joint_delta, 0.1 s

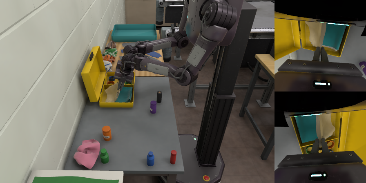R joints 5 9 -21 90 -10 -74 -56, 513 -130 118, 30 -1 -95, 95 -3 30, 10. L joints 16 -4 -41 74 13 -74 -63, 518 -28 118, 31 -1 -95, -95 3 -31, 4. Torso joints 929. Base. Camera 404 1098 905, 0 -81 -59, -100 1 -2

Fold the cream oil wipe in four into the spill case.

R489508491498505514504495 L484497496497530516474502
